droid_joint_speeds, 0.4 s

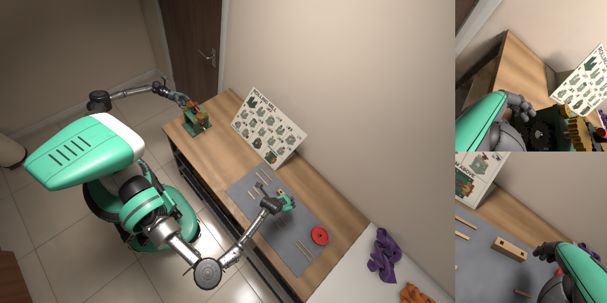R joints 109 87 -105 97 71 -58 26, 501 -507 155, -3 -8 -100, 98 -20 -1, 96, tips 15 -20 119, 21 110 121, 4 112 121, -12 115 118, -28 112 97. L joints 40 68 -51 76 152 -52 11, 527 297 103, -6 -99 -13, -91 1 40, 57, tips 15 -10 124, 23 -83 126, 6 -82 125, -10 -42 59, -22 -40 53. Torso joints 307. Base. Camera 96 -490 1187, 35 31 -88, 76 -64 7

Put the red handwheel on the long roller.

[-0.15, -0.55, -0.30, -0.91, 0.39, 0.53, -0.42, 0.00, 0.000, 0.023, 0.011, 0.000, -0.011, 0.004, 0.003, -0.006, 0.001, 0.000, 0.000, 0.000, 0.000, 0.000, 0.000, 0.09, 0.71, 0.04, 0.55, -0.28, 0.20, 0.25, 0.37, -0.001, -0.003, 0.000, 0.000, 0.000, 0.000, 0.000, 0.000, 0.000, 0.000, 0.003, 0.011, 0.000, 0.001, 0.007, 0.001, 0.000, 0.000, 0.000]
